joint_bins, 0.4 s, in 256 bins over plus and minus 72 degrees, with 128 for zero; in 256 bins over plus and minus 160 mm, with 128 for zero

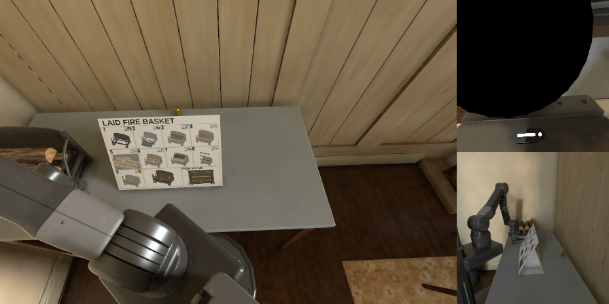R joints -17 61 103 1 16 -24, 460 57 27, -1 0 -100, 65 -76 -1, 33. Torso joints 521. Base. Camera -124 -55 810, 34 -43 -83, -78 -62 0

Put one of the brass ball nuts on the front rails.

128 110 132 128 142 129 54 128 128 128 128
